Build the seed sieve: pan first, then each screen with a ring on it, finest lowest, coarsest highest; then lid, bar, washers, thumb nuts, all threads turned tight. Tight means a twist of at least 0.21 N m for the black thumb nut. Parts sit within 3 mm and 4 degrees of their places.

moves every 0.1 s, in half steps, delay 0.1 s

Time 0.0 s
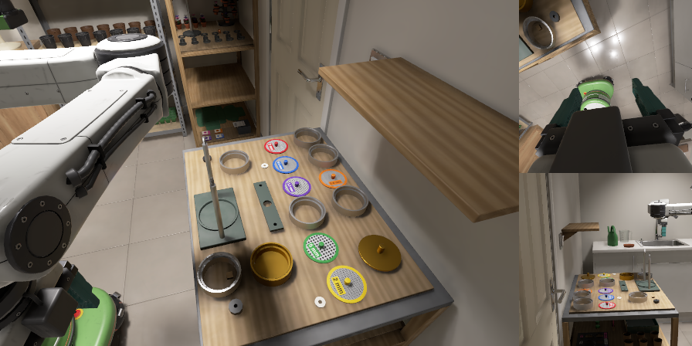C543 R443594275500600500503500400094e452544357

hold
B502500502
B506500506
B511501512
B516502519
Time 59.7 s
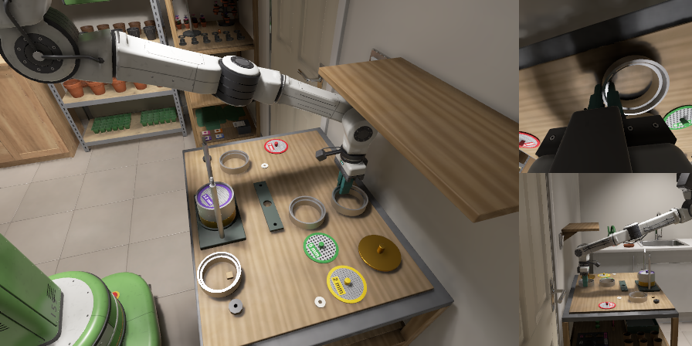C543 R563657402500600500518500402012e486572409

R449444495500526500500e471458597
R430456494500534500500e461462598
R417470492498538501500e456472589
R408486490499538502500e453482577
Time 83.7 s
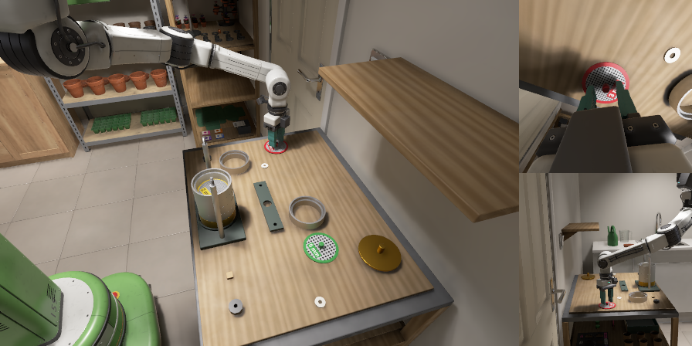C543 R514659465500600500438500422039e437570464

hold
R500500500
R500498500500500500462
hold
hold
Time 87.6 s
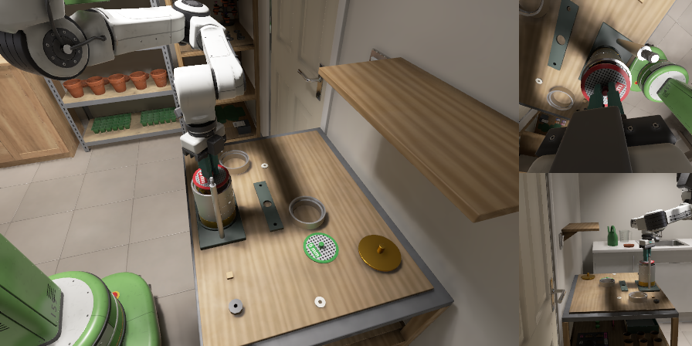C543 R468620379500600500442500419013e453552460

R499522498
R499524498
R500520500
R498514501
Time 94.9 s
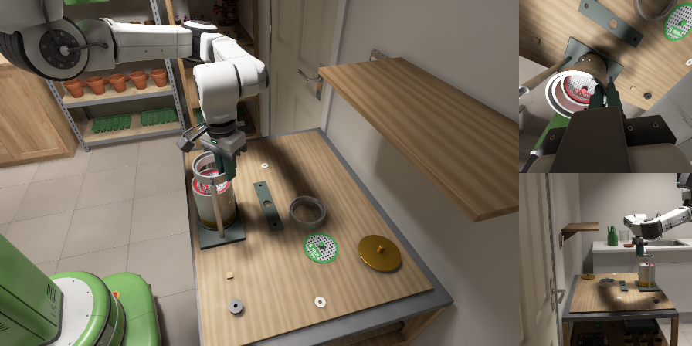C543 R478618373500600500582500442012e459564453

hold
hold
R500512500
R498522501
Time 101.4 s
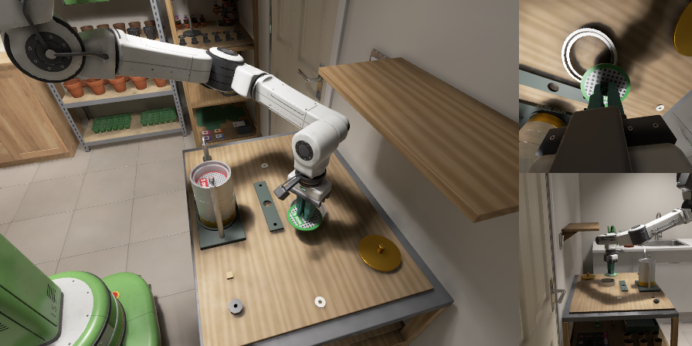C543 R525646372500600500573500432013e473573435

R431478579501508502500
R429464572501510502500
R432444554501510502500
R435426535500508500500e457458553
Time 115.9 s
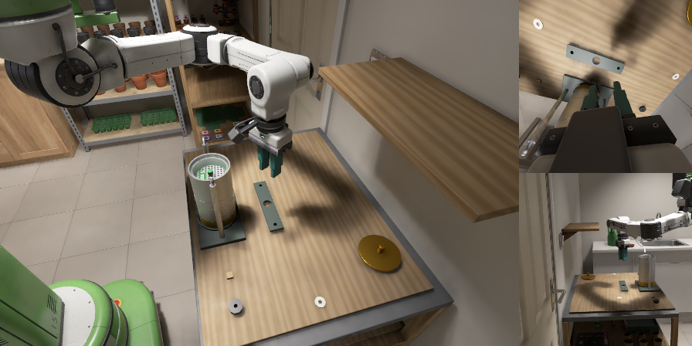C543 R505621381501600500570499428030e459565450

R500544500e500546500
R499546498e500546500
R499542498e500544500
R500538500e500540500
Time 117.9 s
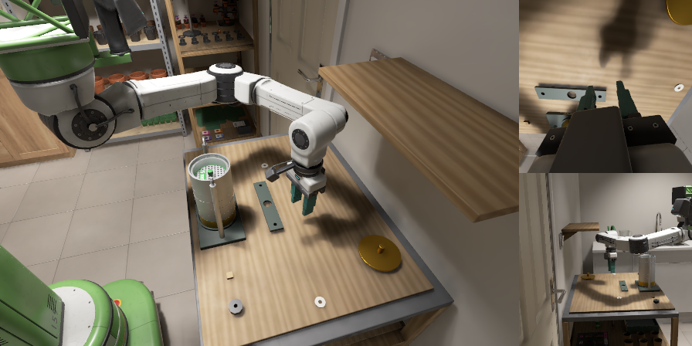C543 R529643370500600500546500411040e478585434

R595510453499538498500e553496421
R597508452499538498500
R597508452499538498500
R595510453501538498500
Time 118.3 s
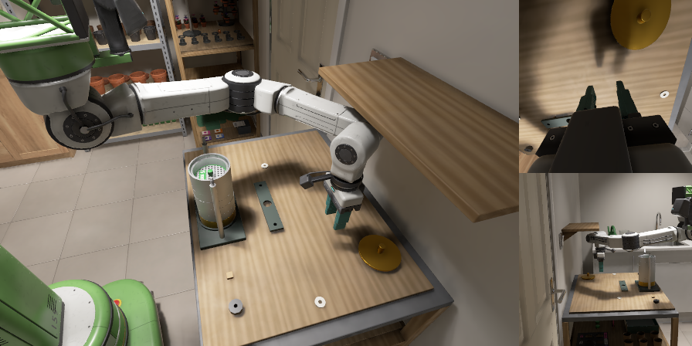C543 R549644360500600500520500402040e489584417

R591510454501538498500
R588510457499534498500
R570516466499526498500
R550522478499518498500
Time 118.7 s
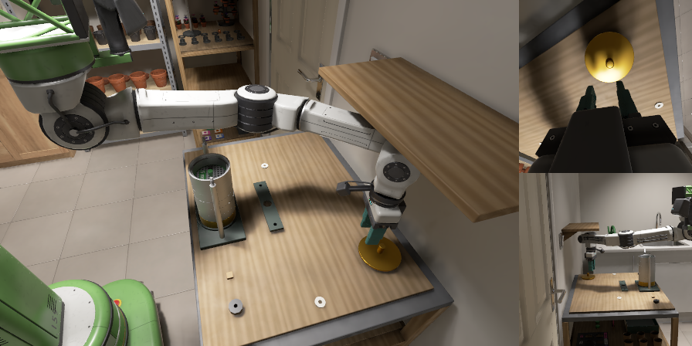C543 R568647350500600500493500400040e498583393

R526518489
hold
hold
R501500502502500499500
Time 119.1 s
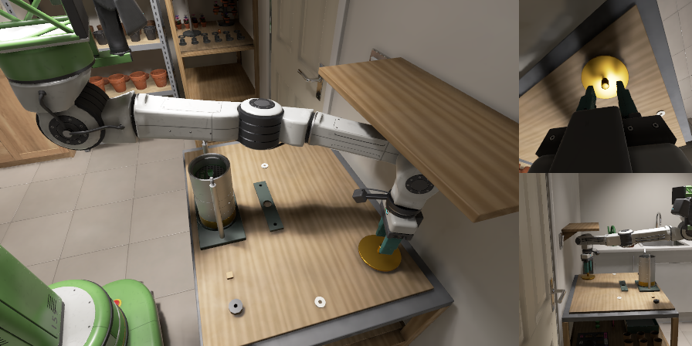C543 R575650347500600499485499401040e499584382

hold
hold
hold
hold
R498498501
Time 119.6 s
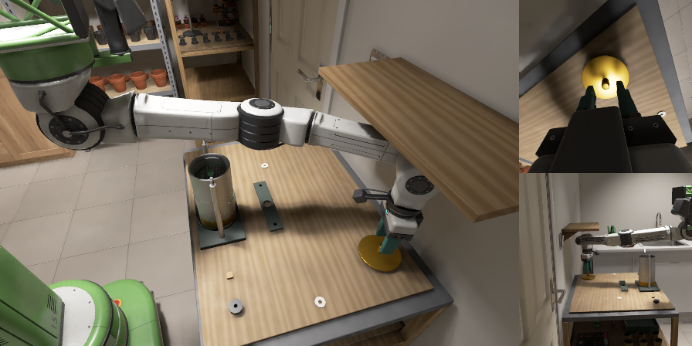C543 R575650347500600500485500401040e500584381

hold
hold
hold
R500512500
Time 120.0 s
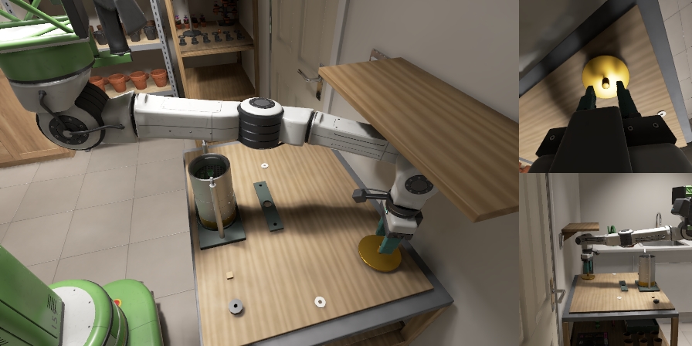C543 R575650347500600500485500401040e500584381

R502526499
R502532499
R502528499
R500522500
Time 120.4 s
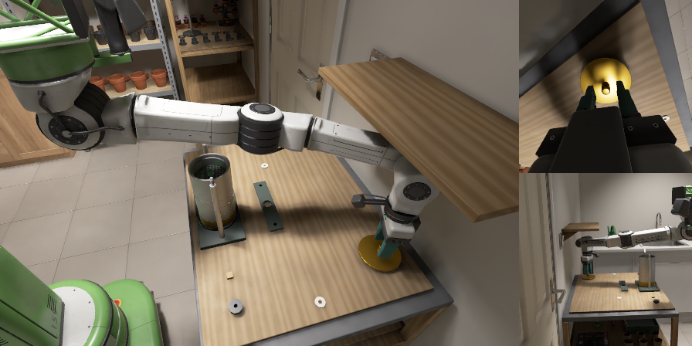C543 R575656348500600500486500401040e499587379

R498514499
R500506500
hold
hold
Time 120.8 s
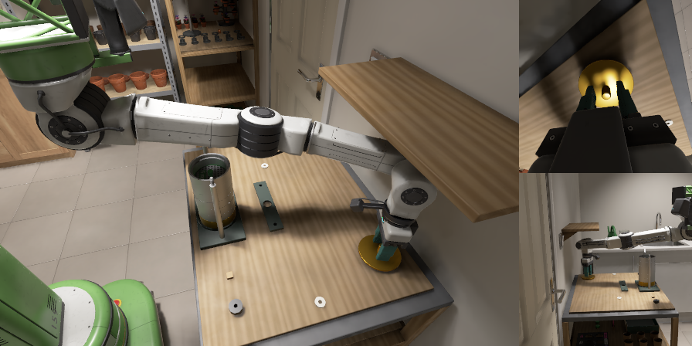C543 R575658347500600500485500401040e499588379

R500498500500500500460
hold
hold
hold
hold
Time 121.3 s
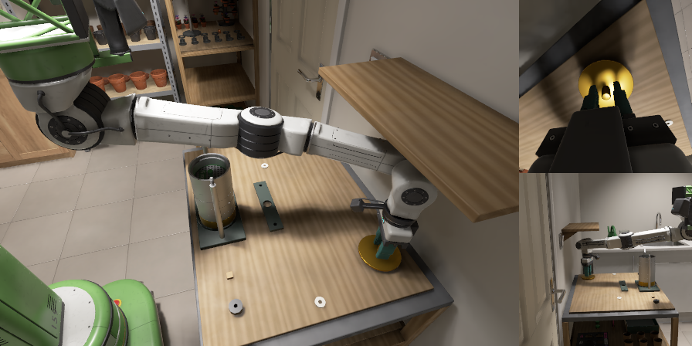C543 R575658347500600500485500401025e499588378

hold
hold
hold
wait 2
R492474500
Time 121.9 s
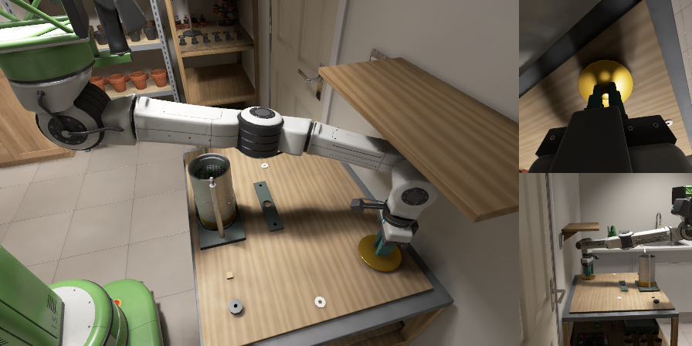C543 R575658347500600500485500401015e499588378

R484448502
R462436504e493468579
R438446507498500501500
R412460512
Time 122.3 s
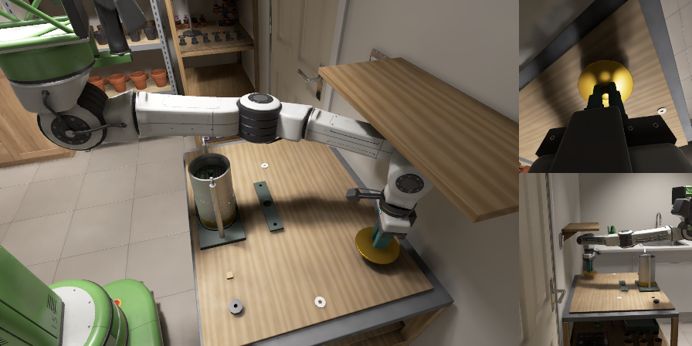C543 R567647348501600500485500401015e498583393

R397472512
R387484512e468498594
R386492515e465498584
R386492515
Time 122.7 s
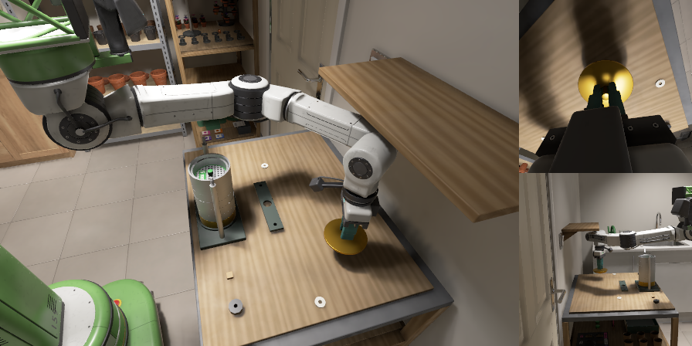C543 R548643351501600500485500401015e493583409

R385488513
R394472513
R404450512e470478550
R430422511e482456532
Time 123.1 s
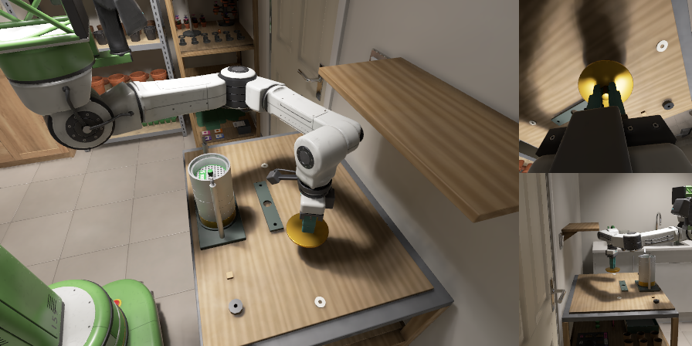C543 R526639354501600500485500401015e485583424

R463400508
R493390504
R515386500e506434490
R525390499e508430483
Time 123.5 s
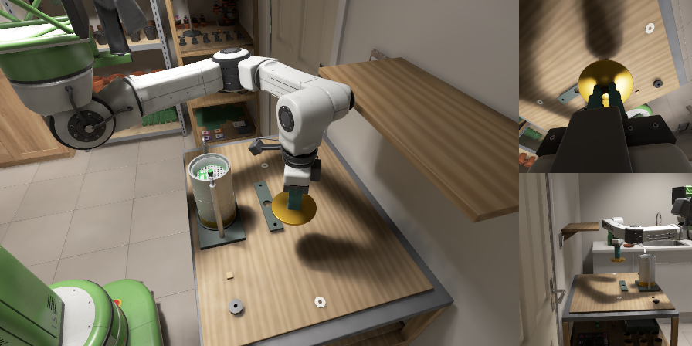C543 R519619355500600500485500401015e482573429

R525396499e503418482
R523418500e498424486
R521442500e499450488
R515468500
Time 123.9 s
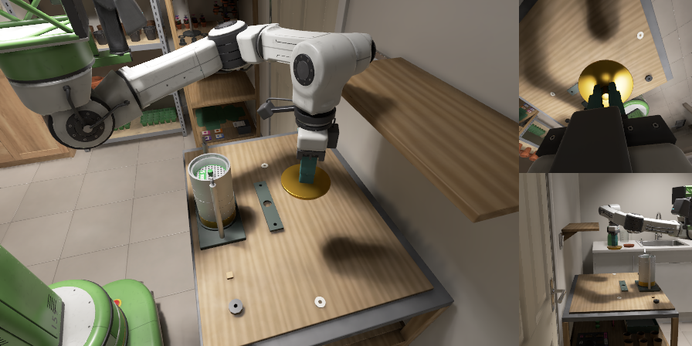C543 R524600355500600500485500401015e483557426

hold
R500498500
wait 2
R500492500
R500480500e500480500
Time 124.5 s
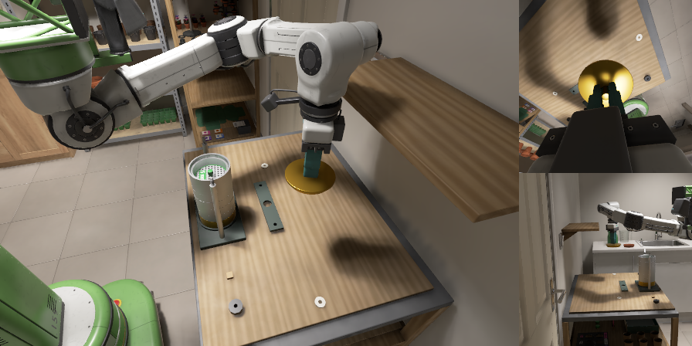C543 R525597355500600500485500401015e483555425

R499464498e500462500
R499450498e500450500
R498442501e499448498
R498444501e499452498
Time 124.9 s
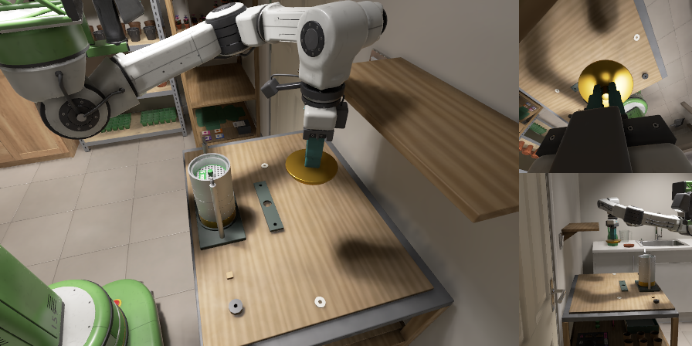C543 R525589355500600500485500401015e483548425

R500456500e500458500
R500458500e500458500
R500458500e500458500
R500460500e500460500
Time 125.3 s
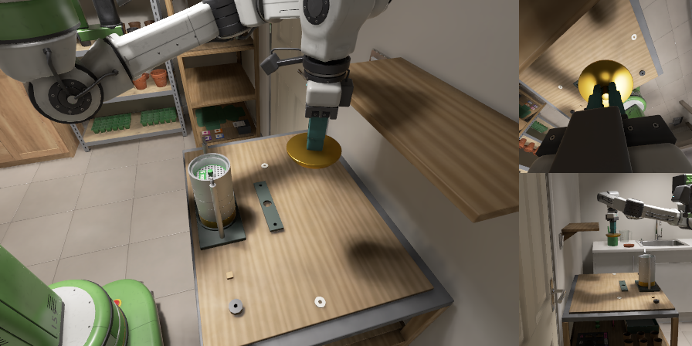C543 R525579355500600500485500401015e483538425

R500470500e501466502
Re501480502
hold
hold
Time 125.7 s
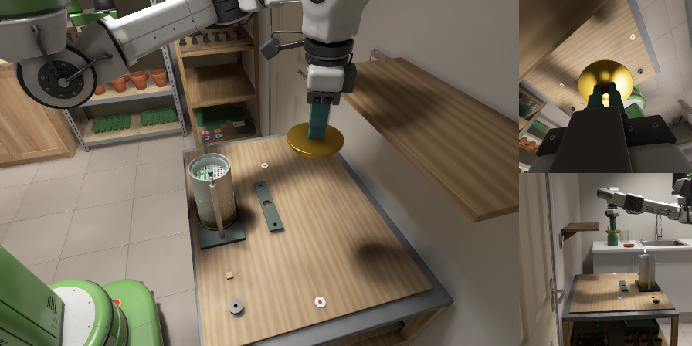C543 R525574355500600500485500401015e483531425

hold
hold
B500500501
B502500510
B504501525
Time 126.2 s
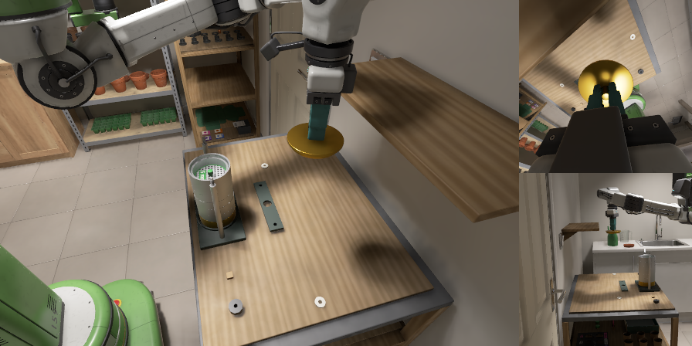C543 R525574356500600500485500401015e483532425

B507501542
B510501554
B511501562
B512501564
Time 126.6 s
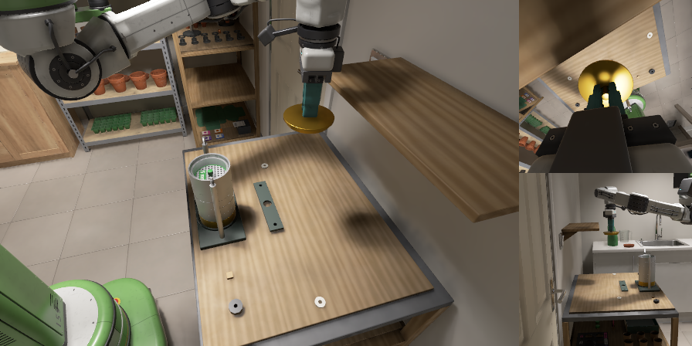C543 R524574384500600500499500400015e471532451

B511501562
B509501553
B507501539
B504501522
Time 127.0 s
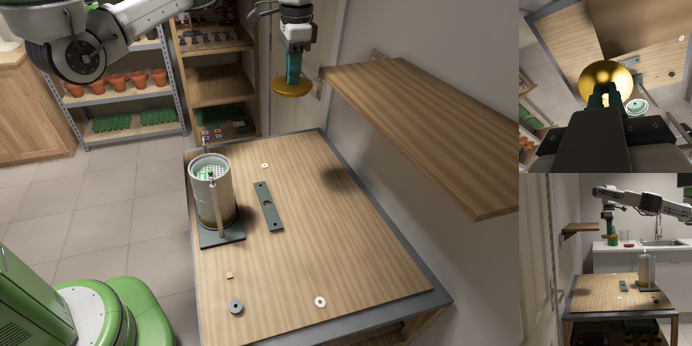C543 R518574416500600500515499401015e458532470

hold
hold
hold
R500498500
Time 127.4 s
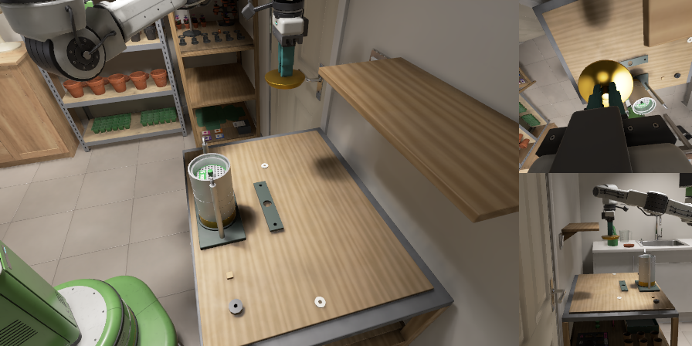C543 R516574424500600500519500402015e453532475

hold
hold
R483506484
R464514468
R447520452500498500500
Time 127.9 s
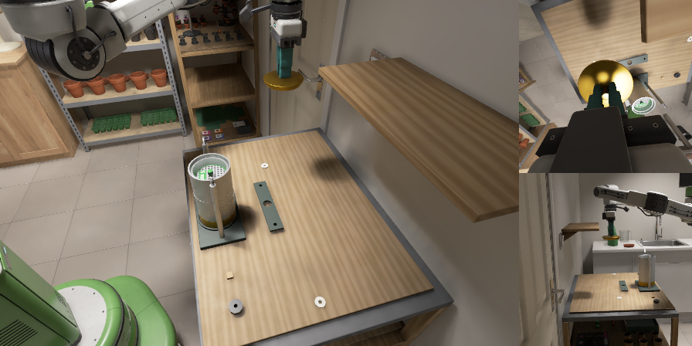C543 R513576420500600500519500402015e453532476

R439522444e495506505
R430526436500498500500e502504499
R426530433501496502500e507504496
R425530432
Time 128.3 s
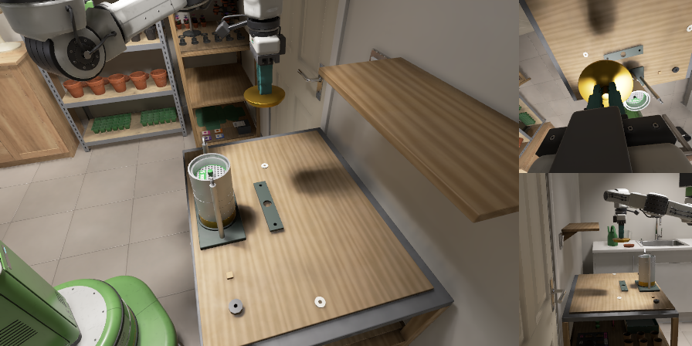C543 R499582408501600500521500402015e453534476

R426530433
R427528433498498501500
R427530433498496501500e529502476
R427534433
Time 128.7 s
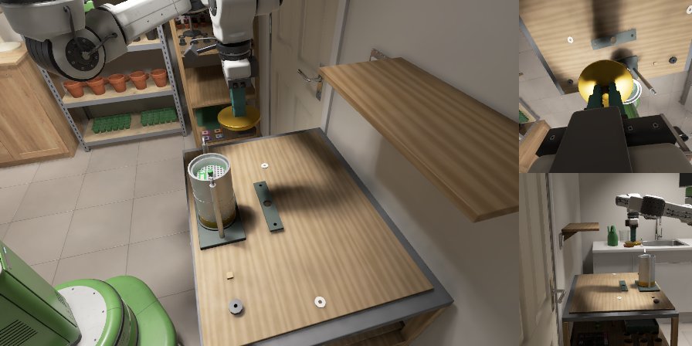C543 R485587395500600500522500403015e457535473

R430538436500498500500
R438544442500498500500
R447548452
R464550468501498502500
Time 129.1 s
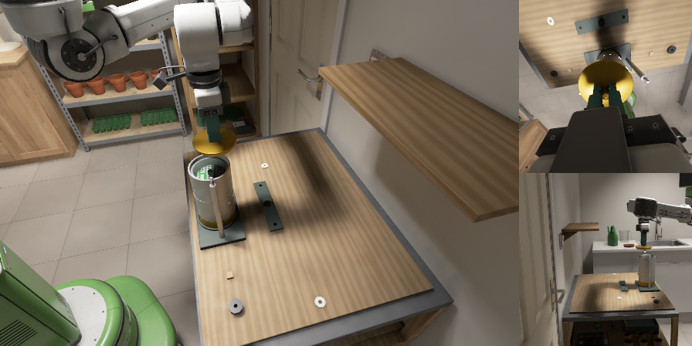C543 R470598382501600500524500403015e467538464

R481544483
R492526492
hold
hold
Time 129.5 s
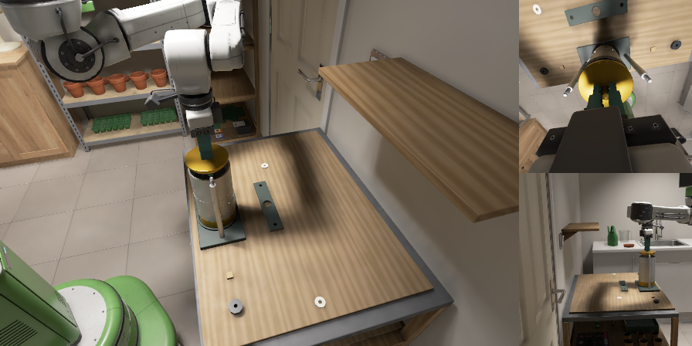C543 R468604379500600500525500403015e470542461

R500498500
R500500500
R501510502e499500502
R502522501e499504504
R502524499e502512499
R500520500e502514499
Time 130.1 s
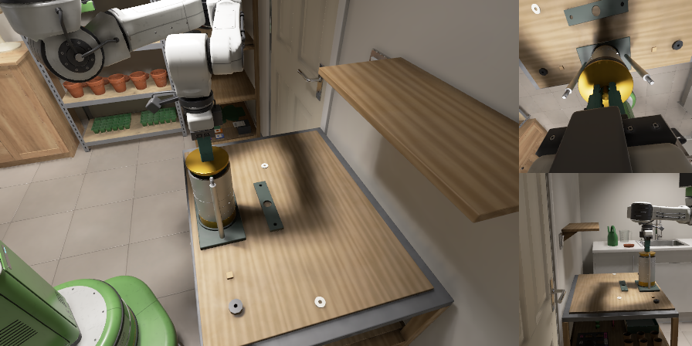C543 R468606379500600500525500403015e470542461

R500512500
R500510500500500500519
hold
hold
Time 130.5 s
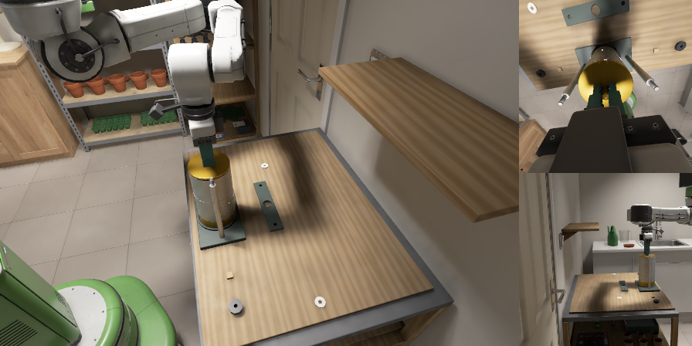C543 R468610379500600500525500403015e470545461

hold
hold
hold
R500500500
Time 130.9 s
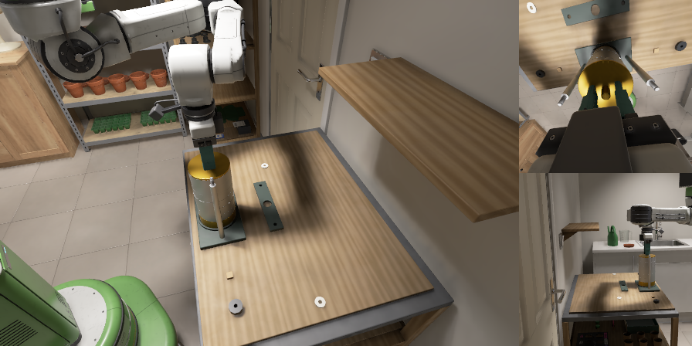C543 R468610379500600500525500403034e470545461

hold
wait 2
R500474500499500498528
R504452501498504499500
R525454508498516501500
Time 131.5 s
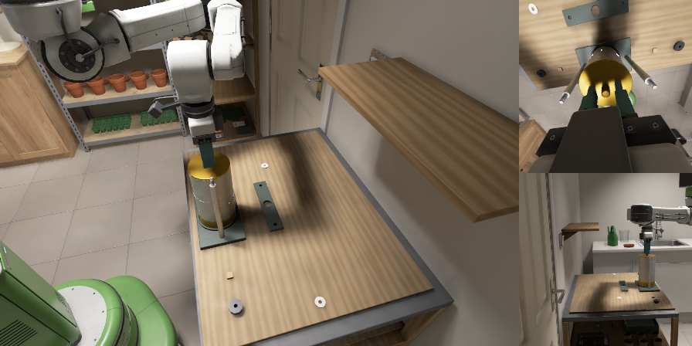C543 R468605379501600500524500403034e470542462

R547472512500528500500
R556488514500534500500
R554500514500536500500
R552514515500536500500e497512503
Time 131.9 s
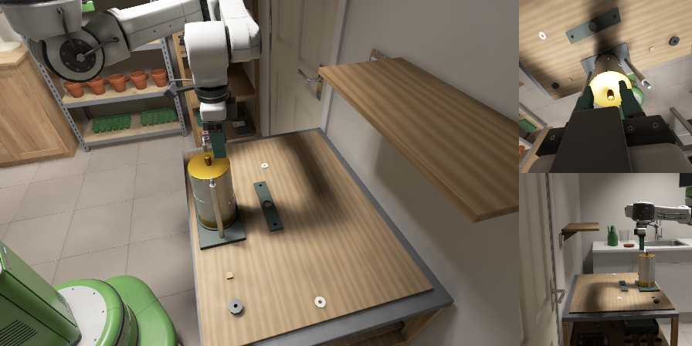C543 R479602382500600499501499400057e467543464

R547522512502538499500e501512502
R542530509501538498500e502516499
R538536508499536498500e501526502
R534542509500536500500e501528502
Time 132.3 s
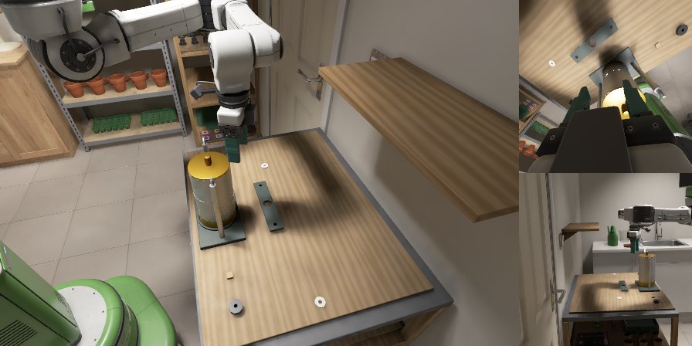C543 R487607384500600500478500403062e468545465

R532544510500536500500e502526499
R529546507500538500500e502524499
R529544507499538498500
R524546506499536498500
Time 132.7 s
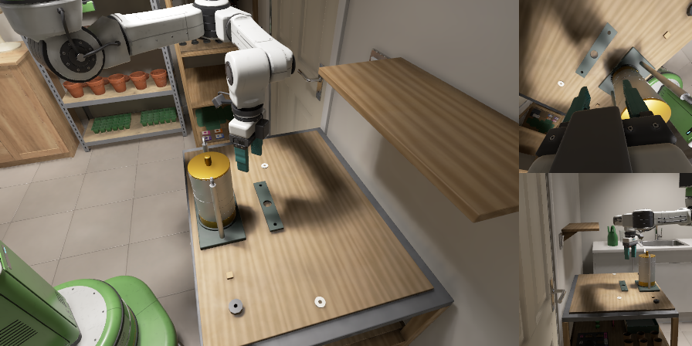C543 R494616386500600499452499412062e468550464

R524548506499536498500
R522550506502536499500
R522550504502536499500
R520550505500536500500
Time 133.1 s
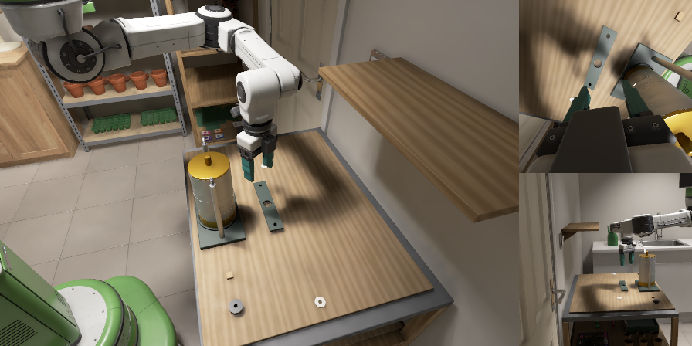C543 R499627387500600500431500428062e468556464

R518550503500538500500e501518498
R514552505499538498500
R513552503499536498500
R511552503500536500500
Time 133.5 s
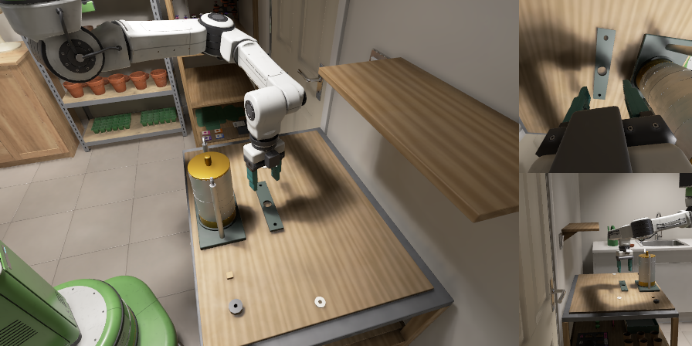C543 R503639388500600499412500452062e469563462

R509552502500536500500
R506554500500530500500
R502550501500524500500e502520491
R502530499499514498500
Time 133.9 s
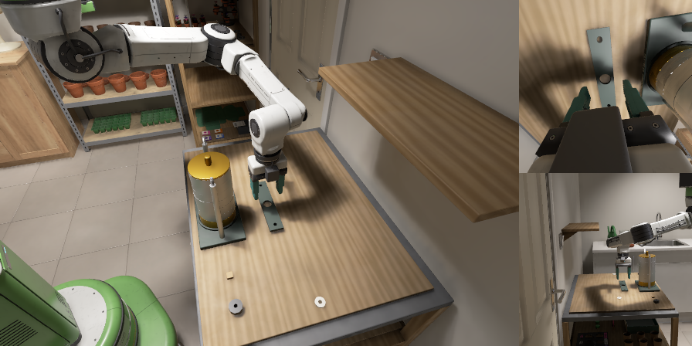C543 R504651389500600500404499473062e469568460

hold
R500500500
hold
R500502500
R500514500
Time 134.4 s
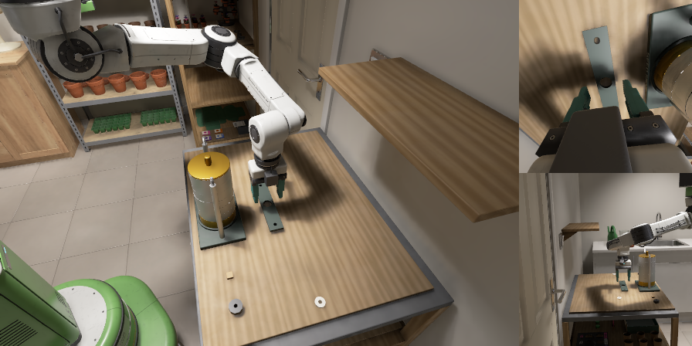C543 R504652389501600499403500475062e469569460

R499530502501500502500
R499536502
R500534500
R500526500
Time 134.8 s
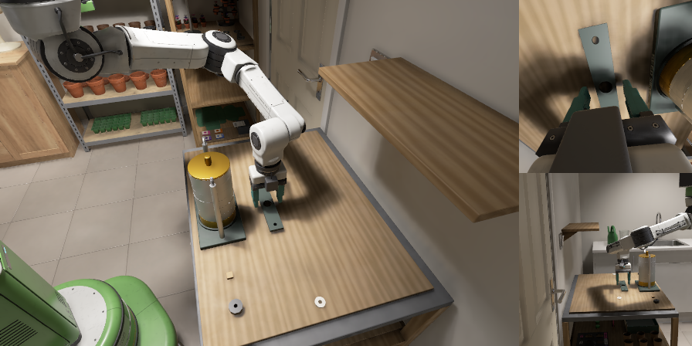C543 R504659389500600500403500475062e469573459

R499518498
hold
R500502500
hold
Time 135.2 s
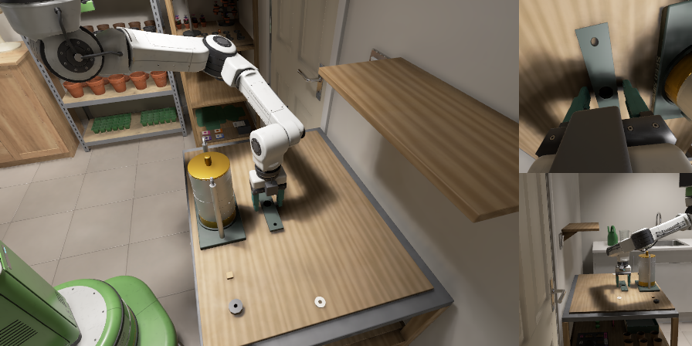C543 R504661389500600500403500475062e469575458

R500500500500500500460
R500500500500500500460
R500498500500500500460
R500498500502500499460
R500498500502500499460
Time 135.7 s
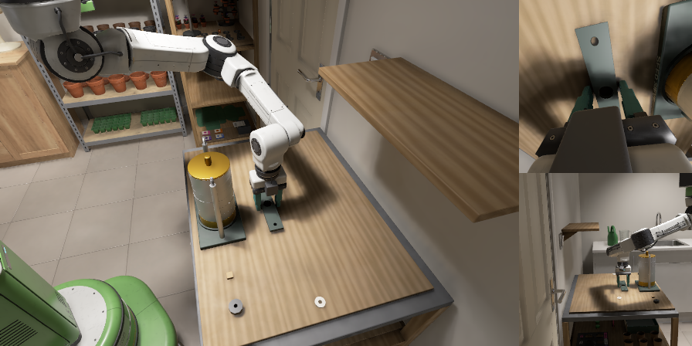C543 R504661389500600500403500475042e469575458

R500500500500500500460
R500500500500500500490
R500500500500500500490
R500500500500500500490
hold
